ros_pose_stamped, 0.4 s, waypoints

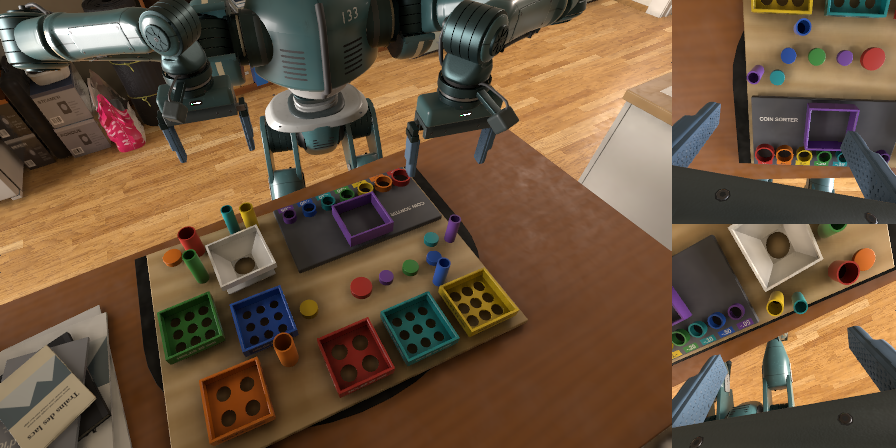R 343 -237 256, 0 0 -100, 0 -100 0, 110. L 477 137 252, 0 0 -100, 0 -100 0, 110. Base. Camera 913 -119 683, -63 9 -77, 21 98 -5
right_pose: {position: {x: 0.3426, y: -0.2367, z: 0.2558}, orientation: {x: -1.000, y: 0.000, z: 0.000, w: 0.000}}
right_gripper: {position: 0.1100}
left_pose: {position: {x: 0.4772, y: 0.1370, z: 0.2516}, orientation: {x: 1.000, y: 0.000, z: 0.000, w: 0.000}}
left_gripper: {position: 0.1100}
base: {forward: 0.0000, left: 0.0000, turn_left: 0.000}

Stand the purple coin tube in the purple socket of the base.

right_pose: {position: {x: 0.3671, y: -0.2793, z: 0.2579}, orientation: {x: -1.000, y: 0.000, z: 0.000, w: 0.000}}
left_pose: {position: {x: 0.4758, y: 0.1542, z: 0.2057}, orientation: {x: 1.000, y: -0.006, z: 0.000, w: 0.000}}
left_gripper: {position: 0.0700}
base: {forward: -0.0001, left: -0.0001, turn_left: 0.000}
